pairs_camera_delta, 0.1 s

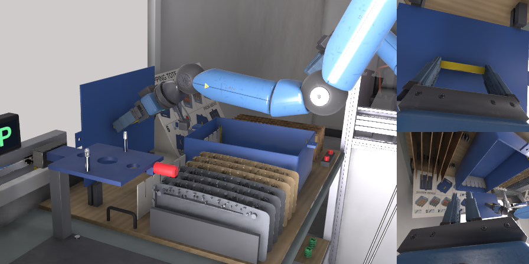R 362 -197 1482, -67 73 11, 17 30 -94, 16. L -183 -29 1224, -74 45 50, -43 25 -87, 90. Base. Camera 549, 3 -95 -30

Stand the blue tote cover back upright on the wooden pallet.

R: position x=+1 y=+0 z=+0 | L: position x=+1 y=+1 z=+0 rotation rx=+0.1 ry=+0.0 rz=+0.2 grip=-10 | base forward=+0 left=+0 turn_left=+0.0
